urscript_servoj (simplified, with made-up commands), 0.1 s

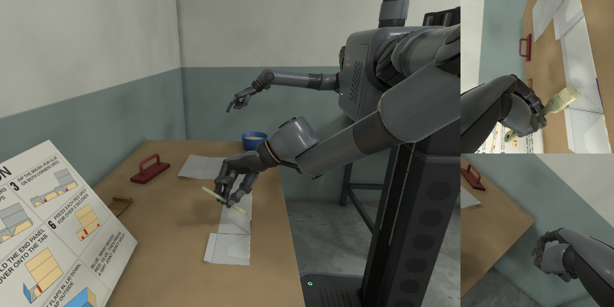R joints -20 63 19 110 70 -49 -5, 502 -512 132, 18 2 -98, 97 14 18, 0, tips 35 77 94, 30 110 121, 6 40 65, -13 37 59. L joints 32 99 -79 141 -15 -48 53, 450 279 99, 43 49 -76, -74 68 1, 7, tips 17 -34 123, 24 -58 125, 6 -58 123, -14 -43 56. Torso joints 657. Base. Camera 358 841 440, 13 -92 -37, -99 -14 -1
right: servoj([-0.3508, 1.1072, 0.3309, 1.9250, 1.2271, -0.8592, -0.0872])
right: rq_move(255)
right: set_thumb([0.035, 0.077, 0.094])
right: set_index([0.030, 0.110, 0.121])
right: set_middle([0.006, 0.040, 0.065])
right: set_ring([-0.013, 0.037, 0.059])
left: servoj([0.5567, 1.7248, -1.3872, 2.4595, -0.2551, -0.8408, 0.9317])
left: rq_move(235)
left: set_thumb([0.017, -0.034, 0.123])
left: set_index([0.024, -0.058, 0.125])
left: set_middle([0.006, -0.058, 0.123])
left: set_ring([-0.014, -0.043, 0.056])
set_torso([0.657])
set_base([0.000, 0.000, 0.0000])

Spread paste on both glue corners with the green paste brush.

right: servoj([-0.3494, 1.1077, 0.3296, 1.9238, 1.2268, -0.8591, -0.0871])
right: set_thumb([0.036, 0.077, 0.095])
right: set_ring([-0.013, 0.037, 0.060])
left: servoj([0.5426, 1.7565, -1.3825, 2.4557, -0.2694, -0.8219, 0.9621])
left: rq_move(255)
left: set_thumb([0.020, -0.053, 0.117])
left: set_index([0.023, -0.046, 0.121])
left: set_middle([0.006, -0.050, 0.120])
